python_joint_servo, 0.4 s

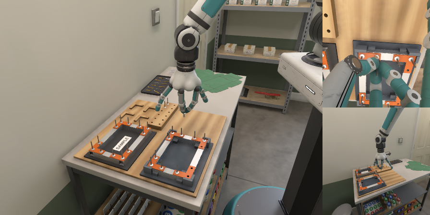R joints -5 27 116 0 36 -102, 528 41 133, 0 0 -100, -31 95 -1, 0, tips 0 -7 146, 96 -31 142, 6 6 147, -5 6 146, -91 -29 144. Torso joints 775. Base. Camera 575 779 560, 4 -87 -50, -100 -3 -3
arm.servo_j([-0.088, 0.476, 2.032, -0.008, 0.627, -1.788])
arm.gripper.move(0.000)
arm.move_thumb(0.000, -0.007, 0.146)
arm.move_index(0.096, -0.031, 0.142)
arm.move_middle(0.006, 0.006, 0.147)
arm.move_ring(-0.005, 0.006, 0.146)
arm.move_little(-0.091, -0.029, 0.144)
torso.move(0.775)
base.move(0.000, 0.000, 0.000)

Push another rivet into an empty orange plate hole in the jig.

arm.servo_j([-0.268, 0.460, 2.120, 0.001, 0.558, -1.616])
arm.move_thumb(0.000, -0.002, 0.142)
arm.move_middle(0.001, 0.000, 0.142)
arm.move_ring(-0.001, 0.001, 0.142)
arm.move_little(-0.089, -0.029, 0.145)
